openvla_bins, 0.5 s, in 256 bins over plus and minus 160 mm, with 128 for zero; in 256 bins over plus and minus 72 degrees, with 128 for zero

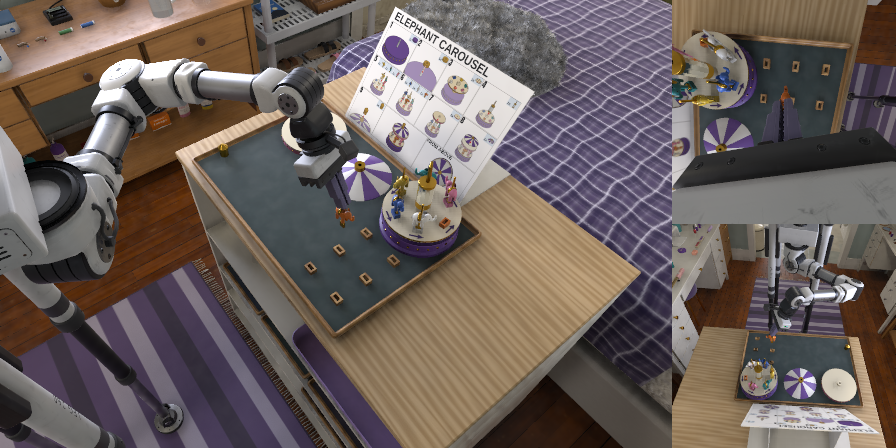R 12 -45 906, 32 74 59, -56 65 -51, 3. Base. Camera 858, 0 -62 -79

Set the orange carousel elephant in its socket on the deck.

157 104 105 128 106 100 0 128 128 128
